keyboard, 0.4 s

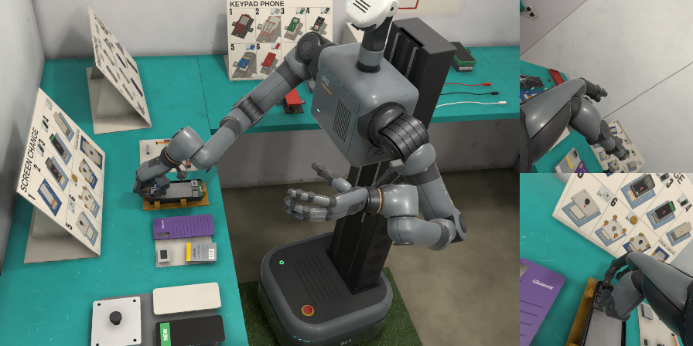R -235 1128 1100, 0 100 1, -100 0 -1, 1, tips 17 33 107, 25 56 109, 6 44 65, -13 41 58. L 155 784 825, -86 -10 50, 50 1 87, 96, tips 17 13 122, 29 -106 124, 6 -107 125, -18 -107 121. Base. Camera 1164, 5 68 73, 100 -7 0

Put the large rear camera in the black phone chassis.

R> f4 x1
